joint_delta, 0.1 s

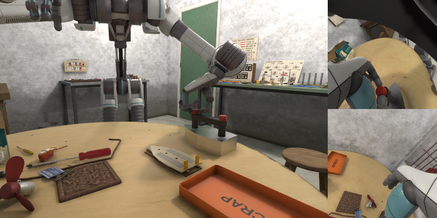R joints 81 58 -51 131 -127 93 -120, 614 -212 422, 0 0 -100, 100 0 0, 119, tips 21 -14 152, 30 130 154, 6 130 155. L joints 45 47 -35 100 90 -92 -85, 548 256 114, 0 -1 -100, 46 89 0, 12, tips 24 -36 134, 26 -81 136, 9 -54 93. Torso joints 504. Base. Camera 1235 -55 291, -95 25 -21, 25 97 0

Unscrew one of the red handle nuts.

R500500500500500499500500 L492503508504499514529488t501496497i501505497m500500496 B500500500
